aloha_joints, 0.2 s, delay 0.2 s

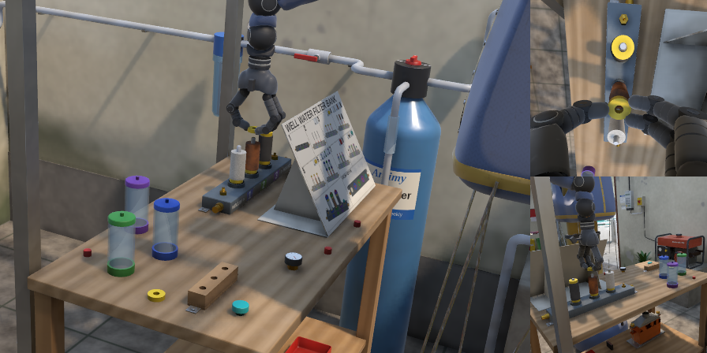R joints 95 50 -117 89 -66 3 -52, 800 -447 168, 0 0 -100, -100 -1 0, 25, tips 0 -26 158, 15 23 160, -15 21 160. Torso joints 877. Base. Camera -21 1427 798, 36 -87 -35, -91 -41 8
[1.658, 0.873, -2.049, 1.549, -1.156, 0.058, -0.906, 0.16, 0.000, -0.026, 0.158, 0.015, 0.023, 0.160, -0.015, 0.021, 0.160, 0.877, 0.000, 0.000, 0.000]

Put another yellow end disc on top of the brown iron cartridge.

[1.645, 0.870, -2.050, 1.545, -1.146, 0.048, -0.907, 0.07, 0.000, -0.022, 0.157, 0.015, 0.020, 0.159, -0.015, 0.017, 0.159, 0.878, 0.000, 0.000, -0.001]
